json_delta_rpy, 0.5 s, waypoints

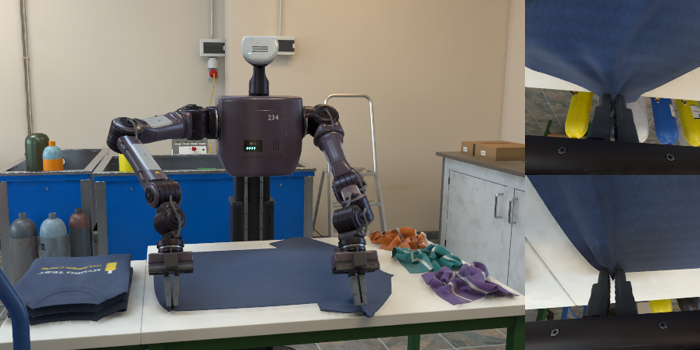R 647 -321 822, 50 0 -86, 0 100 0, 5. L 741 132 830, 51 0 -86, 0 100 0, 4. Base. Camera 1970 -337 1349, -97 18 -16, 18 98 0

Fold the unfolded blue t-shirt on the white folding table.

{"right": {"position": {"x": -15.7, "y": -2.2, "z": 30.0}, "rotation": {"roll": 0.0, "pitch": 0.3, "yaw": 0.1}, "grip": 0.06}, "left": {"position": {"x": -31.3, "y": -4.5, "z": 60.0}, "rotation": {"roll": 0.1, "pitch": 0.5, "yaw": 0.2}, "grip": 0.05}, "base": {"forward": -0.2, "left": 0.0, "turn_left": 0.0}}
